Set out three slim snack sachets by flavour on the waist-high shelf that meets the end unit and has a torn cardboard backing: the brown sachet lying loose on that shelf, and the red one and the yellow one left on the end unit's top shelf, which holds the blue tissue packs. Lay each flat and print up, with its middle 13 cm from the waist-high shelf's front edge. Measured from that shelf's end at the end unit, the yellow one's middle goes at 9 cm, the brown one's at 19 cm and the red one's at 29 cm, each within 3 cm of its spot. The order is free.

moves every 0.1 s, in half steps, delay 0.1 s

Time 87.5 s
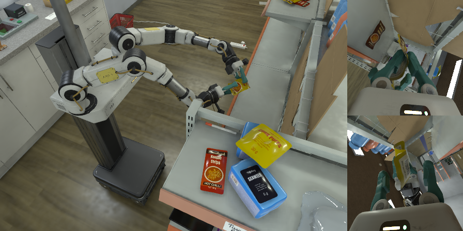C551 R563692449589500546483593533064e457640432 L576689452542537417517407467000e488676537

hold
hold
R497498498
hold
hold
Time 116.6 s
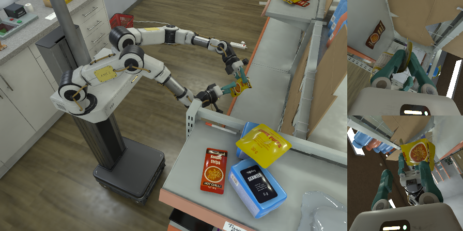C551 R560689446589500545483593533050e456635431 L576689452542537417517407467001e488676537

hold
hold
hold
hold
hold
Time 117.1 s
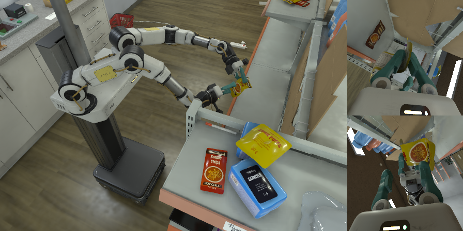C551 R560689446589500545483593533050e456635431 L576689452542537417517407467001e488676537

hold
hold
hold
hold
hold
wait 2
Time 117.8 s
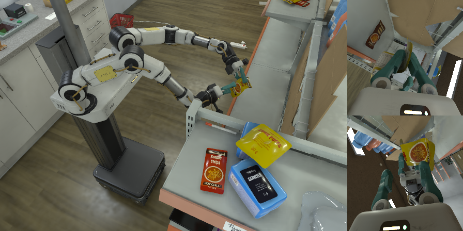C551 R560689446589500545483593533050e456635431 L576689452542537417517407467001e488676537

hold
hold
hold
hold
hold
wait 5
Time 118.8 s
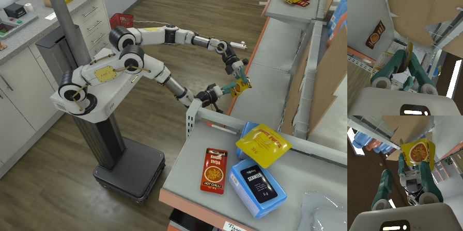C551 R560689446589500545483593533050e456635431 L576689452542537417517407467001e488676537

hold
hold
hold
hold
hold
hold
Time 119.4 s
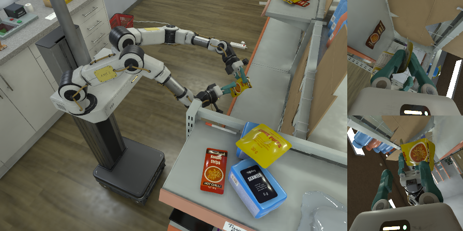C551 R560689446589500545483593533050e456635431 L576689452542537417517407467001e488676537

hold
hold
hold
hold
hold
hold
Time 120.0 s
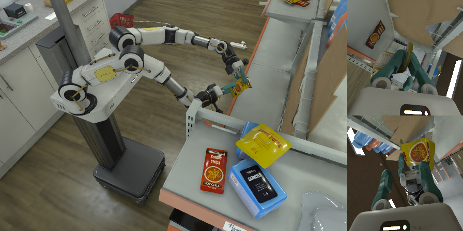C551 R560689446589500545483593533050e456635431 L576689452542537417517407467001e488676537

hold
hold
hold
hold
hold
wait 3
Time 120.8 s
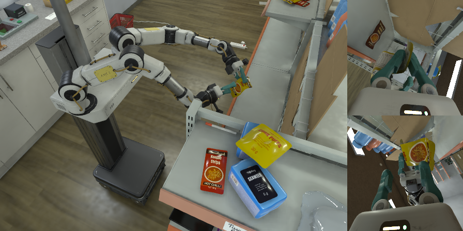C551 R560689446589500545483593533050e456635431 L576689452542537417517407467001e488676537

hold
hold
hold
hold
hold
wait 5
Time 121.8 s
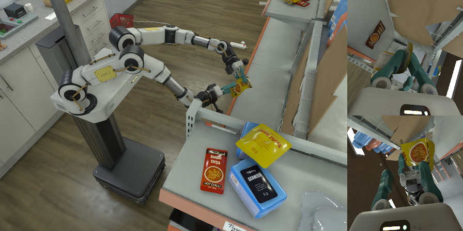C551 R560689446589500545483593533050e456635431 L576689452542537417517407467001e488676537

hold
hold
hold
hold
hold
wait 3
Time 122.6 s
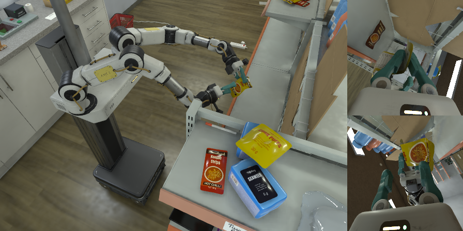C551 R560689446589500545483593533050e456635431 L576689452542537417517407467001e488676537

hold
hold
hold
hold
hold
hold
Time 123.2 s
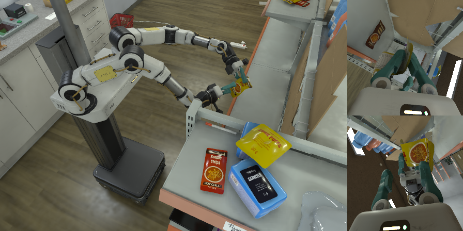C551 R560689446589500545483593533050e456635431 L576689452542537417517407467001e488676537

hold
hold
hold
hold
hold
hold
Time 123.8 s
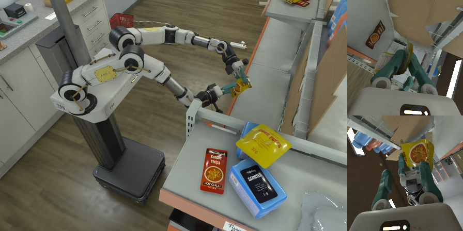C551 R560689446589500545483593533050e456635431 L576689452542537417517407467001e488676537

hold
hold
hold
hold
hold
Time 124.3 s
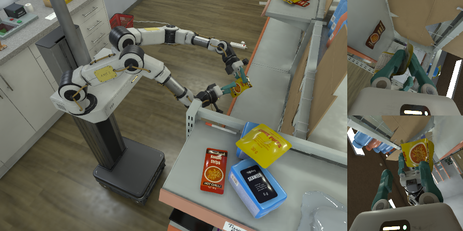C551 R560689446589500545483593533050e456635431 L576689452542537417517407467001e488676537

hold
hold
hold
hold
hold
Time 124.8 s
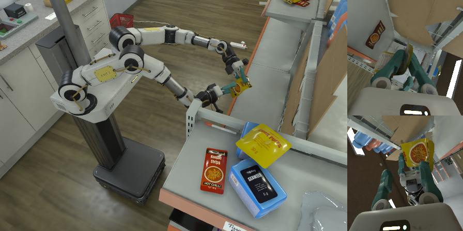C551 R560689446589500545483593533050e456635431 L576689452542537417517407467001e488676537

hold
R488514504503508495490
R481530512505516491500
R476550520506524487500
R481554523505526484500
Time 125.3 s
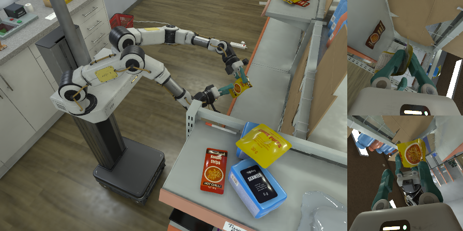C551 R558692447592496539489593536040e456637432 L576689452542537417517407467001e488676537

R491548523504526486500
R500534519504524486500
R502516513
R497506505
R497498498500502500500
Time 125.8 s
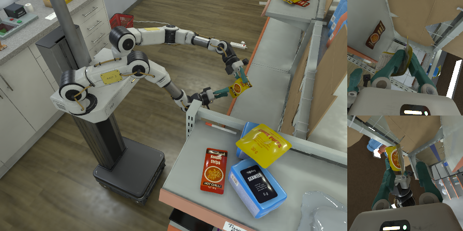C551 R557702452596486523504592539040e458647437 L576689452542537417517407467001e488676537

hold
hold
hold
hold
hold
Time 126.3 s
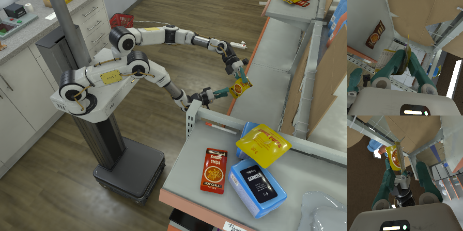C551 R557702452596486523504592539040e458647438 L576689452542537417517407467001e488676537

hold
hold
hold
hold
hold
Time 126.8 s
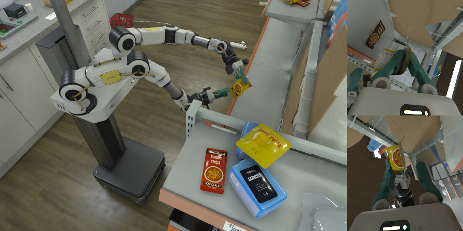C551 R557702452596486523504592539040e458647438 L576689452542537417517407467001e488676537

hold
hold
hold
hold
hold
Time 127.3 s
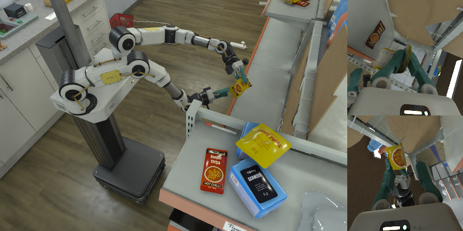C551 R557702452596486523504592539040e458647438 L576689452542537417517407467001e488676537

R512492496501484498500
R529488495504468498496
R540488492504460498500 L498496499
R538492495501462498500
R528494501500476500500
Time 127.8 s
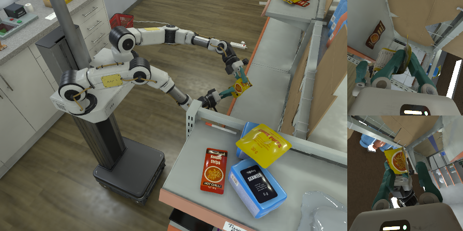C551 R564700451590484540498591541038e460652434 L576689452542537417517407467000e488676537

R514494504500490500500
R502494504
hold
hold
R498498499500500500464
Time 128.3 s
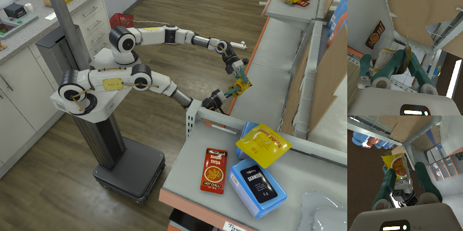C551 R567700452587484547495591540036e460658431 L576689452542537417517407467000e488676537

hold
hold
hold
hold
hold
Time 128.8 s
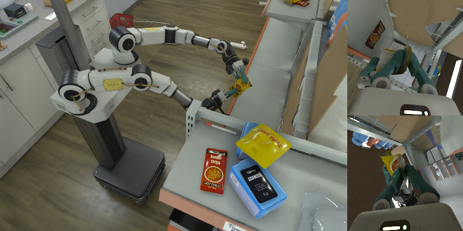C551 R567700452587484547495591540000e460658431 L576689452542537417517407467000e488676537

hold
hold
L496498500501500498510
L496498500501500498506
hold
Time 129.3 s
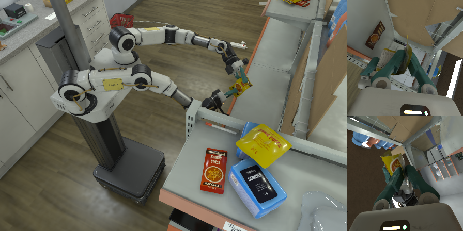C551 R567700452587484547495591540001e460658431 L576689452542537417516407467000e488676537

hold
hold
hold
R492496497499504502500
R489496495495510509500
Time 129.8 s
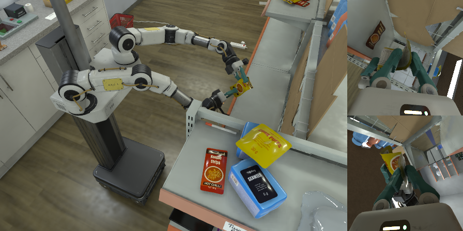C551 R567700452587484547495591540001e460658431 L576689452543537417516407467012e488676537

R483494497494512510500
R480492497496508507500
R482492498
hold
hold
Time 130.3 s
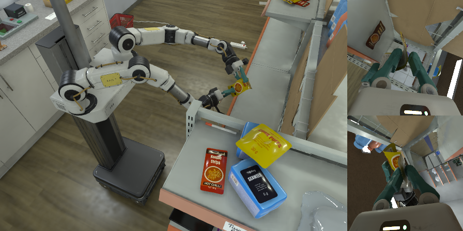C551 R564699451590490541493592538001e459650433 L576689452543537417516407467012e488676537

hold
L497496498500500500488
hold
hold
hold
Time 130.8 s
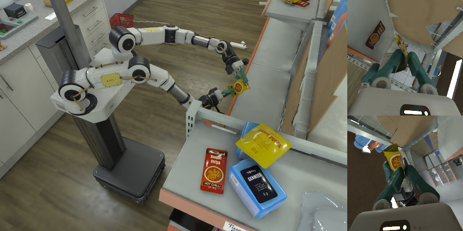C551 R564699451590490542493592538001e459650433 L576689452542537417516407467001e488676537

hold
hold
hold
hold
hold
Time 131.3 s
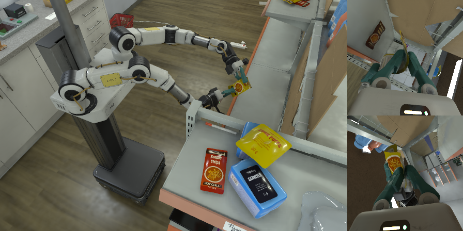C551 R564699451590490542493592538001e459650433 L576689452542537417516407467001e488676537

hold
hold
hold
hold
hold
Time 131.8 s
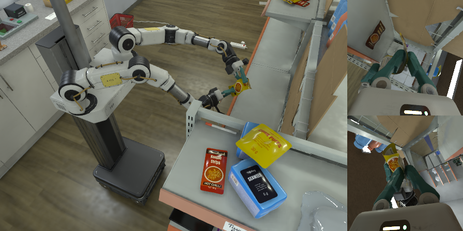C551 R564699451590490542493592538001e459650433 L576689452542537417516407467001e488676537

hold
hold
hold
hold
hold
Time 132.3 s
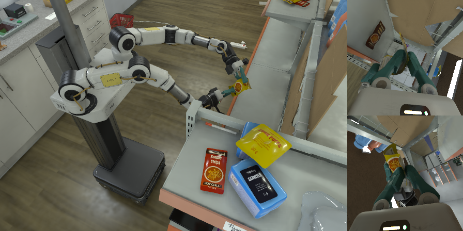C551 R564699451590490542493592538001e459650433 L576689452542537417516407467001e488676537

hold
hold
hold
hold
hold
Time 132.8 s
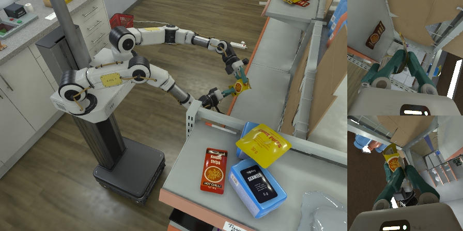C551 R564699451590490542493592538001e459650433 L576689452542537417516407467001e488676537

hold
hold
hold
hold
hold
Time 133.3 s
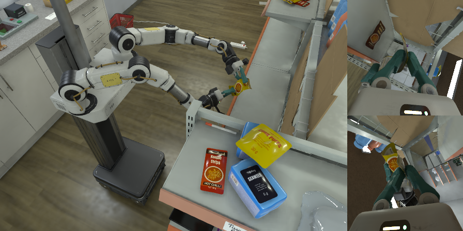C551 R564699451590490542493592538001e459650433 L576689452542537417516407467001e488676537

hold
hold
hold
hold
hold
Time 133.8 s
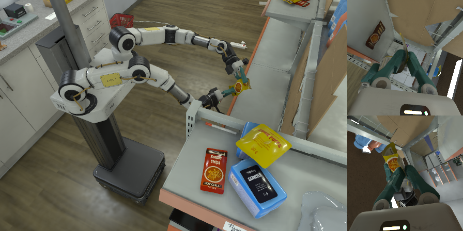C551 R564699451590490542493592538001e459650433 L576689452542537417516407467001e488676537

hold
hold
hold
R486484489498498503500 L496498500
R477470476495496509500 L496500500499500502500
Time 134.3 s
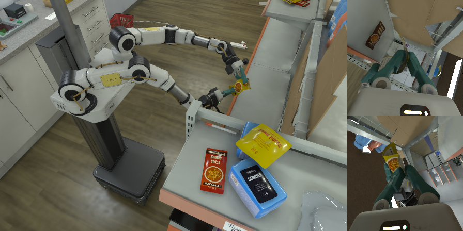C551 R564699451590490542493592538001e459650433 L576689452542537417516407467001e488676537

R478454470494494513500 L496498500
R485450472493494515500 L496498500500500500510
R492458479494494510500
R496476488
hold
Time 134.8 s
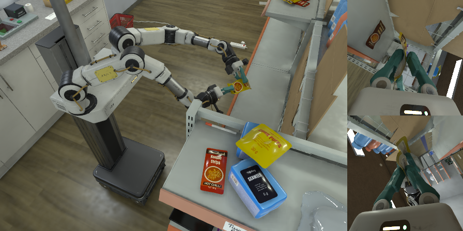C551 R560690445589501546483593533001e456637431 L575689452542537417517407467014e488676537

R495494497
R487496494 L497496498500500500492
R476496492
R471496489
R473494490
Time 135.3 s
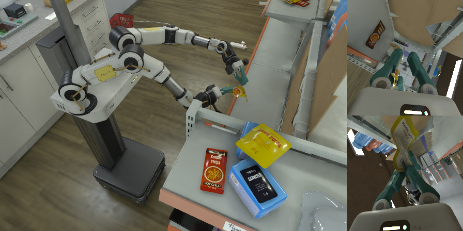C551 R558689444589501546483593533001e455635431 L576689452542537417517407467006e488676537

R483496494
hold
hold
L497498501500500500494
R497498498
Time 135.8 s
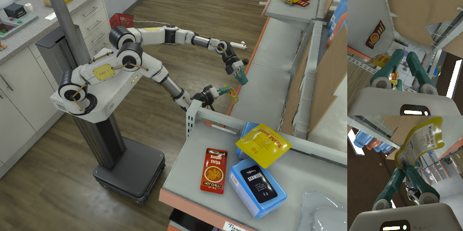C551 R556689443589501546483593533001e454633431 L576689452542537417517407467006e488676537

hold
hold
hold
hold
hold
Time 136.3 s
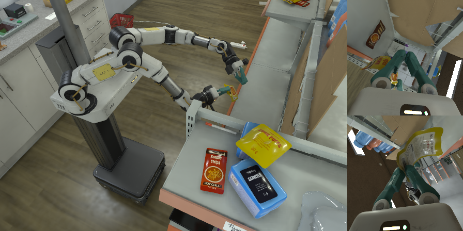C551 R556689443589501546483593533001e454633431 L576689452542537417517407467000e488676537

hold
hold
hold
hold
hold
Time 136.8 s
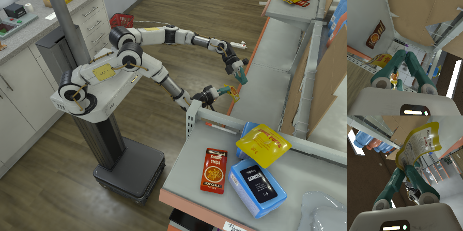C551 R556689443589501546483593533001e454633431 L576689452542537417517407467000e488676537

hold
hold
hold
hold
hold
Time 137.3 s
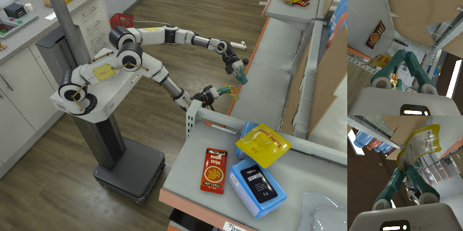C551 R556689443589501546483593533001e454633431 L576689452542537417517407467000e488676537

hold
hold
hold
hold
hold
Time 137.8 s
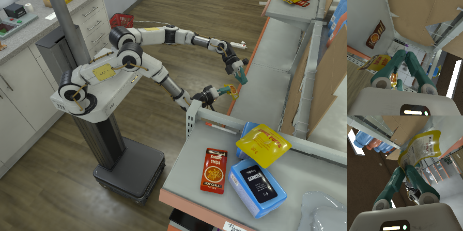C551 R556689443589501546483593533001e454633431 L576689452542537417517407467000e488676537

hold
L492500502494494510540
L488502509486490522540
L484504511482486529540
L484506514480486532540
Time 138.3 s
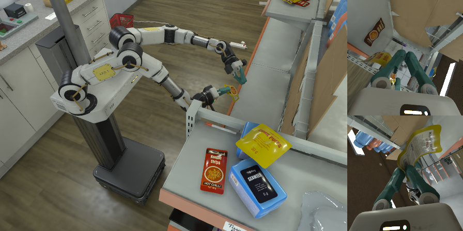C551 R556689443589501546483593533001e454633431 L575690453542536417527407473000e487676539

L483506513480486532540
L483506513478486531521
L484506511480486532500
L485506509480488532500
L484506507480488532500
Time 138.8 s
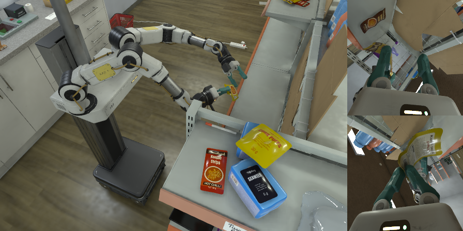C551 R556689443589501546483593533001e454633431 L571692456543534416554416494050e483678543

L484508507481488531500
L482510506480488532500
L483510504480488532500
L483510501480488532500
L484508499480490532500
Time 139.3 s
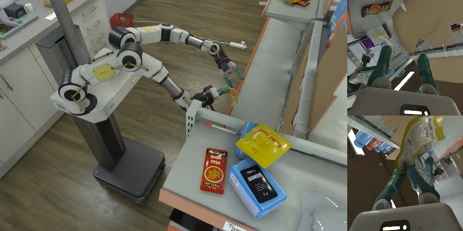C551 R556689443589501546483593533001e455633431 L568695458543531415574434514050e481679546

L484510499480490532500
L484512499480490532500
L482512498480488532500
L482510498480488532500
L484510499480488532500
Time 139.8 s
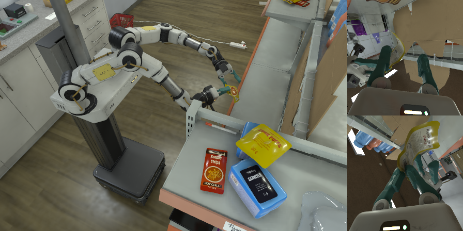C551 R556689443589501546483593533001e455633431 L565698458543528414587461531050e479680548

L484510499480490532500
L484512499478490531500
L484512499478490531500
L484512499481490531500
L485508498484492526500
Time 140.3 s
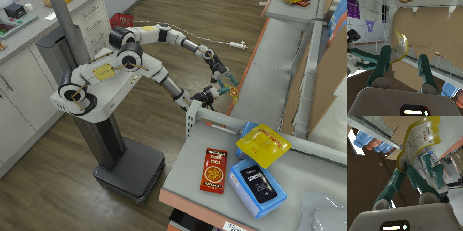C551 R556689443589501546483593533001e455633431 L562701458544525414590492543050e476681550

L489504498491494515500
L494500499496498507500
hold
hold
hold
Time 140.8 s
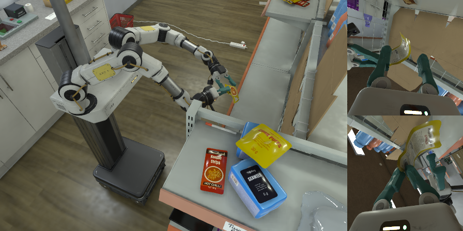C551 R556689443589501546483593533001e455633431 L560702458544524414588504546050e475681551

hold
hold
hold
hold
hold
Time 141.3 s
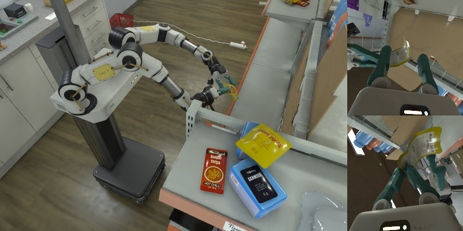C551 R556689443589501546483593533001e455633431 L560702458544524414589503546050e475681551

hold
hold
hold
L501500494497506505495
L505504489494512510500
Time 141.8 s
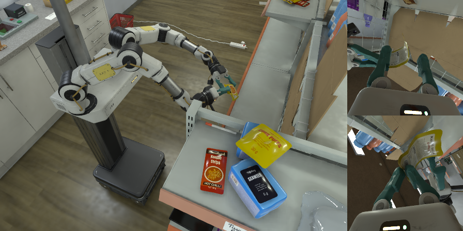C551 R556689443589501546483593533001e455633431 L560702458544524413589504546050e475681551

L509508482492520514500
L510508480491524518500
L511508479491524518500
L509508477489524517500
L509508470491522515500
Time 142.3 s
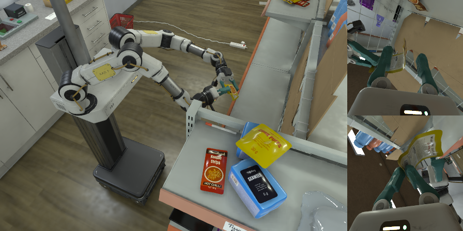C551 R556689443589501546483593533001e455633431 L563705454525522406594519529045e481686542

L506508464492518514500e533512436
L504504463494512510500e522512445
L499504467496508507500e515512457
L498500480
hold
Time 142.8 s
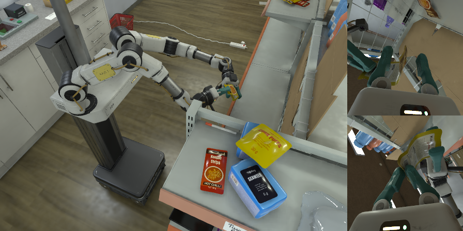C551 R556689443589501546483593533001e454633431 L565707446511518402594529516045e487689529

hold
L496498500500498500460
L497498498500500500460
L497498498500500500460
hold
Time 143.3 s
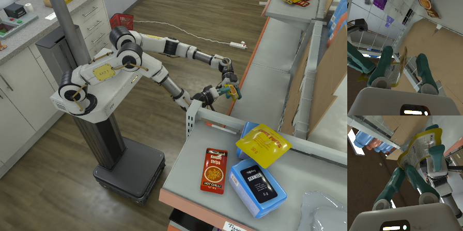C551 R556689443589501546483593533001e454633431 L565707446511518402594529516042e487689528

L497498501501500498467
hold
hold
hold
hold
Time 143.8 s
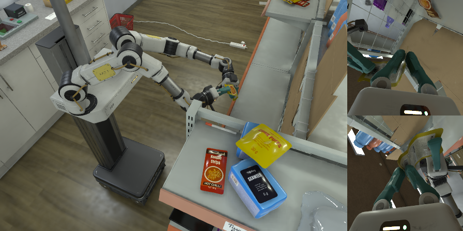C551 R556689443589501546483593533001e454633431 L565707446511518402595529516001e487689528

hold
hold
hold
hold
hold
